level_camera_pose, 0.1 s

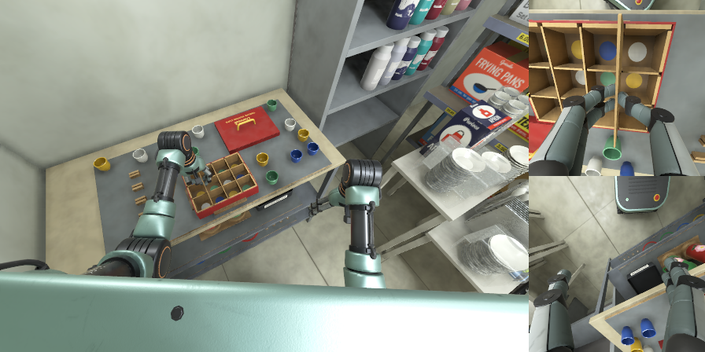R 230 668 271, 0 100 0, -100 0 4, 126, tips 0 -75 146, 12 74 147, -12 74 147. L -235 710 411, 9 100 4, -89 10 -45, 0, tips 0 8 144, 12 -6 146, -12 -6 146. Base. Camera 1677, 0 85 52, 100 0 0
R557667318500600500400500504126t500500500i500500500m500500500 L441678353509600504411510455000t500500500i500500500m500500500 B500500500

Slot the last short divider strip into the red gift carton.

L441678353510599503411510455000t500480489i500516491m500517491
